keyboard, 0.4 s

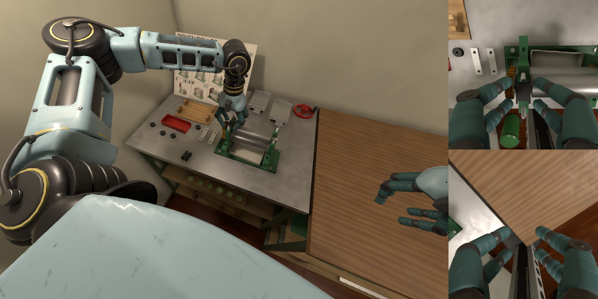R 384 343 81, 0 100 0, 52 0 -86, 32, tips 19 -24 131, 19 24 131, -19 24 131, -19 -25 131. L 25 403 389, -1 100 0, 92 1 -39, 29, tips 18 22 131, 19 -23 131, -19 -23 131, -19 22 131. Base. Head 29 56. Camera 558, 0 83 56, 100 0 0

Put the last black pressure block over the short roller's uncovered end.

R> x1 L> a1 r17 z5 thumb 0 1 1 ring 0 1 0
